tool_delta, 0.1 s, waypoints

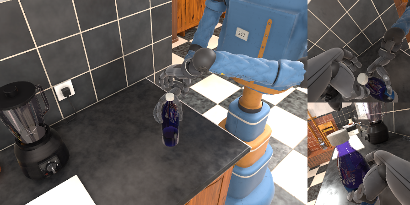R 30 737 783, 12 60 -79, -99 0 -15, 65, tips 16 6 124, 27 86 124, 6 90 124, -16 86 121. L 54 579 776, -11 99 8, 66 13 -74, 56, tips 17 -10 123, 27 -83 124, 6 -84 124, -16 -83 121. Camera 879, -3 64 77, 100 5 0

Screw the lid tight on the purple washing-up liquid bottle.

R505513494499500500486t503538493i498478498m500487499r499495500 L513519494510498488501t500500500i500500500m500500500r500499500
